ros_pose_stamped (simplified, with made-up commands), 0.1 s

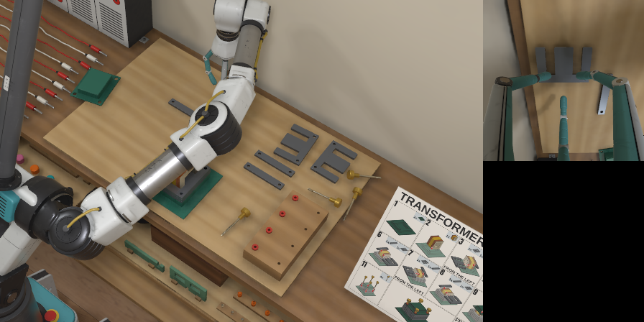R 783 -134 858, -1 0 -100, -87 49 0, 56, tips 0 -34 200, 30 17 199, -30 17 199. Base. Camera -334 -905 2343, 51 31 -80, 59 -80 6
pose: {position: {x: 0.7833, y: -0.1336, z: 0.8581}, orientation: {x: 0.507, y: -0.862, z: 0.000, w: 0.003}}
gripper: {position: 0.0561}
thumb: {thumb_x: 0.0000, thumb_y: -0.0345, thumb_z: 0.1997}
index: {index_x: 0.0300, index_y: 0.0174, index_z: 0.1992}
middle: {middle_x: -0.0295, middle_y: 0.0172, middle_z: 0.1991}
base: {forward: 0.0000, left: 0.0000, turn_left: 0.000}

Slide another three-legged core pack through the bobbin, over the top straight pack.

pose: {position: {x: 0.7833, y: -0.1334, z: 0.8539}, orientation: {x: 0.507, y: -0.862, z: -0.001, w: 0.002}}
gripper: {position: 0.0560}
thumb: {thumb_x: 0.0000, thumb_y: -0.0339, thumb_z: 0.1991}
index: {index_x: 0.0304, index_y: 0.0178, index_z: 0.1993}
middle: {middle_x: -0.0292, middle_y: 0.0176, middle_z: 0.1992}
base: {forward: -0.0001, left: 0.0001, turn_left: 0.000}
